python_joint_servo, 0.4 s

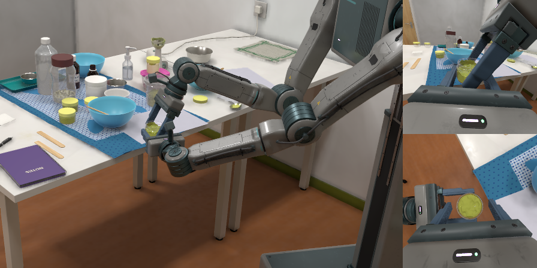R joints 24 -9 88 -4 -85 -10, 694 -153 100, 45 9 -89, 19 -98 0, 87. L joints 39 -15 30 87 -67 68, 696 -155 88, 19 -98 0, -98 -19 0, 58. Torso joints 781. Camera 969 1436 873, -23 -87 -44, -97 23 6
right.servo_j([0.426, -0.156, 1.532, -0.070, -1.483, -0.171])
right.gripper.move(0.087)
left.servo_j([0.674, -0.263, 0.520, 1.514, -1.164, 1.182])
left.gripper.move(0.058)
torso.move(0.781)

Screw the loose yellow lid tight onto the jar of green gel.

right.servo_j([0.417, -0.153, 1.678, -0.061, -1.630, -0.197])
left.servo_j([0.672, -0.263, 0.522, 1.513, -1.164, 1.183])
left.gripper.move(0.048)
